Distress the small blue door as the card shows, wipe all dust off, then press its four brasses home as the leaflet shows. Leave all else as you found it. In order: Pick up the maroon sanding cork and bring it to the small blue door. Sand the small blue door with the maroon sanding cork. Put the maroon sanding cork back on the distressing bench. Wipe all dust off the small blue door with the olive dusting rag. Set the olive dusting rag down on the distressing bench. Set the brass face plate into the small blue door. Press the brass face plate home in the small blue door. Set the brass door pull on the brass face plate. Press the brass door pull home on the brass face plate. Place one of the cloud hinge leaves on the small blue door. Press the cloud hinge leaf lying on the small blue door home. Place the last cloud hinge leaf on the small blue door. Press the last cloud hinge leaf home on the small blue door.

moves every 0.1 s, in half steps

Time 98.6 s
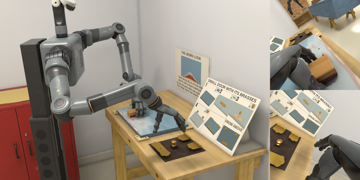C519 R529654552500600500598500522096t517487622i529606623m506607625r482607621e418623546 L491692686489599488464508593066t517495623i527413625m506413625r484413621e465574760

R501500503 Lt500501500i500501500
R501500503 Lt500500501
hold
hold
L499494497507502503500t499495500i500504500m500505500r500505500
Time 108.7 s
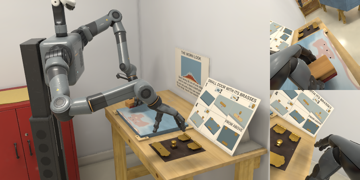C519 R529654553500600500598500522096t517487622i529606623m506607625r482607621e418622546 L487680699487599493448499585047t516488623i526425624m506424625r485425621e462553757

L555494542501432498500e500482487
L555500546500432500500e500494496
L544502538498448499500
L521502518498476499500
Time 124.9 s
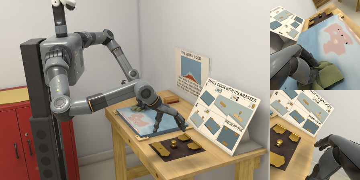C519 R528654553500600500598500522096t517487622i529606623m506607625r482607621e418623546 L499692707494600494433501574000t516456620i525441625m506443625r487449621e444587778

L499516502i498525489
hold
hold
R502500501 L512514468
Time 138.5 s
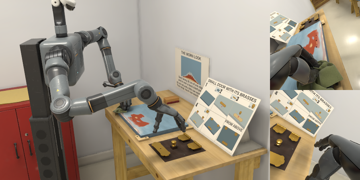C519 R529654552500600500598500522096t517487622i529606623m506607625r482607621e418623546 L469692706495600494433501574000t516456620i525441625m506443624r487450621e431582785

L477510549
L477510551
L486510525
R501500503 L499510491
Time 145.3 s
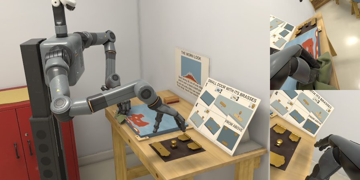C519 R529654553500600500598500522096t517487622i529606623m506607625r482607621e418623546 L467692690495600493433502574000t516455620i525441625m506443624r487450621e443587779

L460510596
L471510577
L475510572
L476510564e441486516
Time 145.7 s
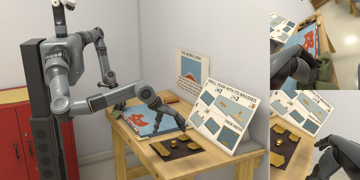C519 R529654552500600500598500522096t517487622i529606623m506607625r482607621e418623546 L460692707495600493433501574000t516455620i525441625m506443624r487450621e424582787

L484510543e469490508
Le490498503
hold
hold
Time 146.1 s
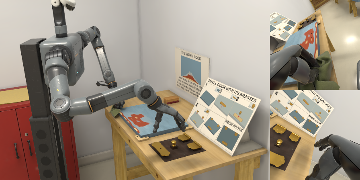C519 R529654552500600500598500522096t517487622i529606623m506607625r482607621e418623546 L458692711494600493433501574000t516455620i525441625m506443624r487450621e420581788

hold
L498502506
L498464506
L502422507
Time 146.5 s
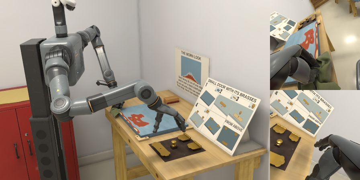C519 R529654553500600500598500522096t517487622i529606623m506607625r482607621e418623546 L458689712494600494433500574000t516455620i525441625m506443624r487450621e419578788

L518404522
L531412537502500501500
L542446552
L553480565
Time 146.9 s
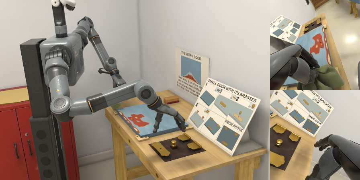C519 R528654552500600500598500522096t517487622i529606623m506607625r482607621e418623546 L464672719493600495433499574000t516456620i525442625m506443624r487450621e409564786

L561498572
L570500582
L579500592
L581500597t506471484m500513494
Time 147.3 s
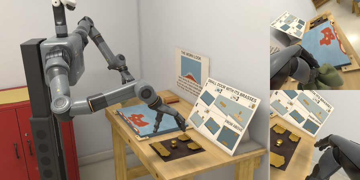C519 R529654553500600500598500522096t517487622i529606623m506607625r482607621e418623546 L478672736493600494433500574000t516456620i524442625m506443624r487450621e410564786

L581500597
L581504597
L577514591i498525488r500501500
L556542566
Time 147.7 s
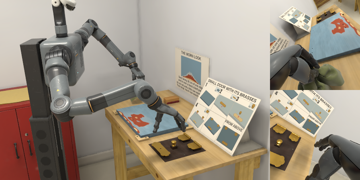C519 R529654553500600500598500522096t517487622i529606623m506607625r482607621e418623546 L495673757493600494433500574000t516455621i524442625m506443625r487450621e418570787

L530572535
L510588514
L500588504
L498574499
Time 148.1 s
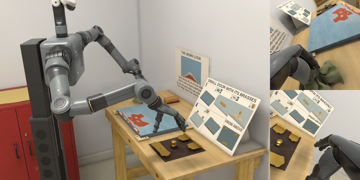C519 R529654552500600500598500522096t517487622i529606623m506607625r482607621e418623546 L500690762493600494433500574000t515456621i524442625m506443625r487450621e426582786

L498556499
L498530499
hold
hold
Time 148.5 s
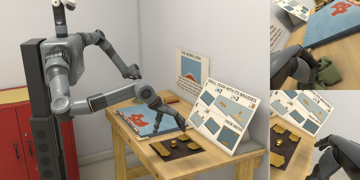C519 R529654553500600500598500522096t517487622i529606623m506607625r482607621e418623546 L500697762494600494433500574000t515456621i524443625m506443625r487450621e428587786

Lt507470483
R500500500
hold
hold
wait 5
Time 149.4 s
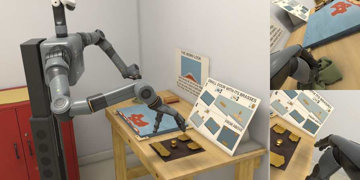C519 R529654552500600500598500522096t517487622i529606623m506607625r482607621e418623546 L499697762494600494433500574000t515456621i524443625m506442625r487450621e427587786

hold
Rr501494501
Rr503467498
Rr505439475
Rr504445454
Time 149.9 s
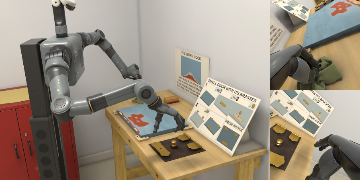C519 R529654552500600500598500522096t517487622i529606623m506607625r486556608e418623546 L499697762494600494433500574000t515456621i524443625m506442625r487450621e427587786

Rr502470451
Rr500492473
hold
Rr500500495
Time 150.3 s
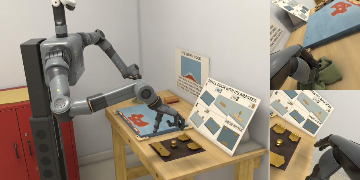C519 R529654552500600500598500522096t517487622i529606623m506607625r487539570e418623546 L499697762494600494433500574000t515456621i524443625m506442625r487450621e427587786

Rr500501496 Lt507473485i498521490m500512494r500499500
Lt504491495i499507496m500501497r499491501
Lt502515502i501490499m500488499r498480501
Lt502525503i502483500m500483500r498479500
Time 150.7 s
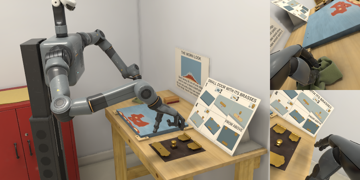C519 R529654552500600500598500522096t517487622i529606623m506607625r487540567e418623546 L499697762494600494433500574008t516462621i525438624m506436624r486437622e427587786

Lt502528503i502482500m500483501
Lt501517501i501489500m500491500r499492499
Lt500506500i500497500m500498500
hold
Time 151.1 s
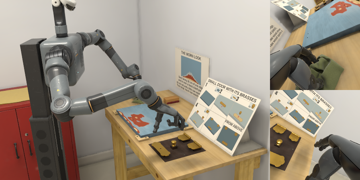C519 R529654552500600500598500522096t517487622i529606623m506607625r487540567e418623546 L499697762494600494433500574042t517483623i526425625m506424625r485425621e427587786

Lt500499500r500499500
hold
Lt500499500
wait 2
R492534531500496500500t500505501i500496501m500495500 L502462501
R488570562500490500500t500510502i499490501m500489500 L502422501
R483586575500488500500t500514502i499489501m500488500 L500404500
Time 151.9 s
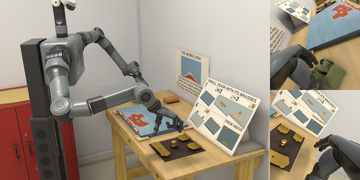C519 R528661559500600500597500525094t517491623i529601625m506602625r487540567e416626548 L500689762494600495433500574041t517482623i526425625m506425625r485425621e425581786

R483584575501488498500t500512501i499488500m500488500 L497406497
R482584577501488498500i499489500m500488500 L494402493
R483584575501488498500i500496500m500495500 L490398492
R483584575501488498500t500503498i500496500m500495500 L485392488
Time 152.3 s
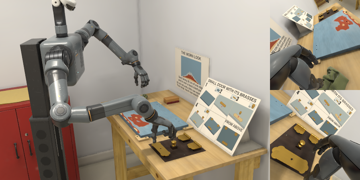C519 R524677573501600500595499532068t517504625i527588625m506588625r487540567e413634553 L499671761494600495433500574041t517482623i526425625m506425625r485425621e417569787

R485576569501490498500t500499500 L481388482
R490548543500494500500t500513501i499490500m500490499r500500498 L477384481
R496518516t500504500i500499500m500499500r500499500 L479390482
Rt500510500i500496500m500496500r500500499 L486432486
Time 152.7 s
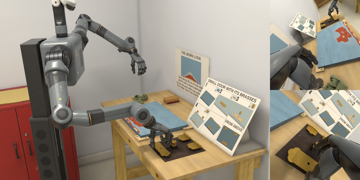C519 R522690585501600501592499538054t517511625i527581625m506581624r487540566e412638558 L494644757494600495432500574041t517482623i526425625m506425625r485425621e405558785

Rt500497499i500504500m500504501r500500501 L496476494
Rm500503500
Rm500503500
hold
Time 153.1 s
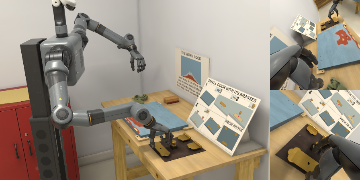C519 R522690585501600501592499538059t517509624i527585625m506585625r487540566e412638558 L493641757494600495433500574041t517482623i526425625m506425625r485425621e404557784

hold
R497498497
L499500497
hold
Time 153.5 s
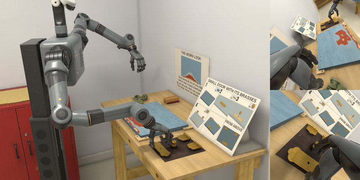C519 R521690584501600501592499538060t517508624i527585625m506585625r487540567e411638557 L493641756494600494433500574041t517482623i526425625m506425625r485425621e404557784

L500500500
hold
hold
R501518503
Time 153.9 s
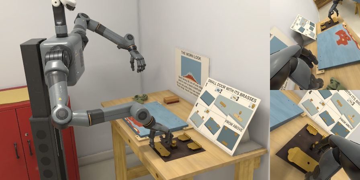C519 R521690584501600501592499538060t517508624i527585625m506585625r487540567e411638557 L493641756494600494433500574041t517482623i526425625m506425625r485425621e404557784

R504536506
R505538504
R501530503
R499526502
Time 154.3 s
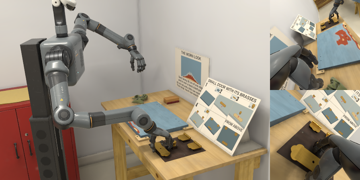C519 R522697585501600501592499538060t517508624i527585625m506585625r487540567e412639560 L493642756493600494433500574041t517482623i526425625m506425625r485425621e404557784

R498524499
hold
R497512497
R499512497
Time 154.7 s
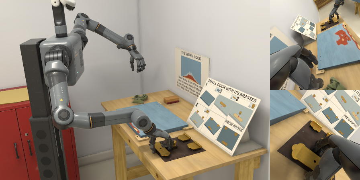C519 R522698585502600501592497538060t517508624i527585625m506584624r487540567e412640560 L493641757494600494433500574041t517482623i526425625m506425625r485425621e404557784

hold
Rm500502501
R496506499
R496498499t500501500
R496492499
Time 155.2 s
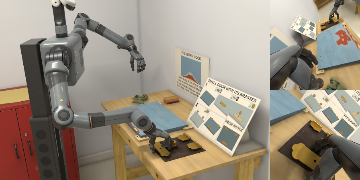C519 R522698585502600501592498538061t517508624i527585625m506586625r487540567e412640560 L493642756493600494433500574041t517482623i526425625m506425625r485425621e404557784

R498488499
R498488499m500499500
hold
Rm500499499
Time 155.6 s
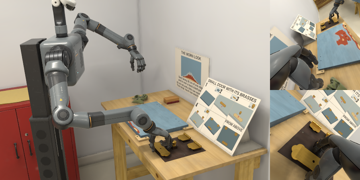C519 R522696585501600501592499538060t517509624i527585625m506585625r487540567e412639559 L493641756494600494433500574041t517482623i526425625m506425625r485425621e404557784

hold
hold
hold
R499500502
hold
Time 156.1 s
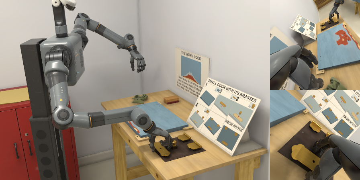C519 R522696585501600501592499538060t517509624i527585625m506585624r487540567e412639559 L493641756494600494433500574041t517482623i526425625m506425625r485425621e404557784

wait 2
Rt500506500i500495500m500495500
Rt500511500i499490500m500489500
Rt500512500i499489500m500488500
Rt500511500i499488500m500488500
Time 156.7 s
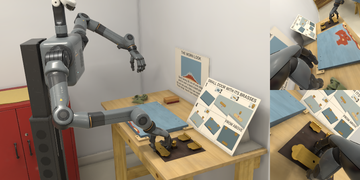C519 R522696585501600501592499538046t517516624i526578625m506578624r487540567e412639560 L493641756494600494433500574041t517482623i526425625m506425625r485425621e404557784

Rt500499500i500500499m500501500
R500500500t500505499i500499499m500499499r500500499
Rt501512498i500497499m500497498r500500497
Rt501515497i500494499m500494498
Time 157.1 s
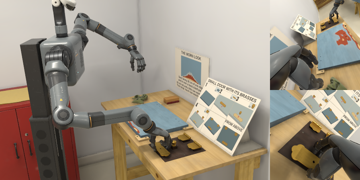C519 R522696585501600501592499538041t517518624i526575624m506576624r487540566e412640560 L493641756494600494433500574041t517482623i526425625m506425625r485425621e404557784

Rt501516497i499491499m500491498r500500497
Rr500500497
Rr500500497
Rr500500497
